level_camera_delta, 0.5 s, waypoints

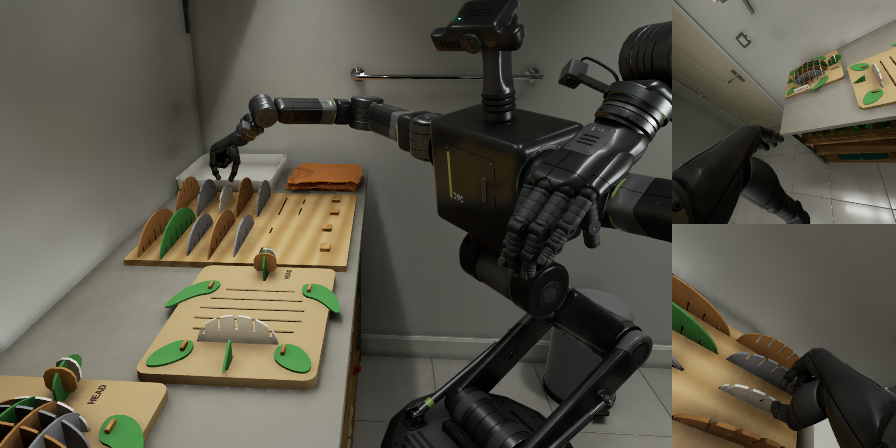R -320 465 1504, -8 100 1, -98 -8 17, 11, tips 15 28 124, 15 65 125, 6 44 74, -10 40 66, -21 39 59. L 232 252 543, 0 100 0, 90 0 43, 96, tips 15 12 123, 21 -106 124, 4 -106 125, -13 -107 122, -28 -104 102. Base. Camera 1362, 0 38 93, 100 1 0

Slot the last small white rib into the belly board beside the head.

R499501497500499500499t500499500i500501500m500500500r500500500l500500499 L500501499 B500500500
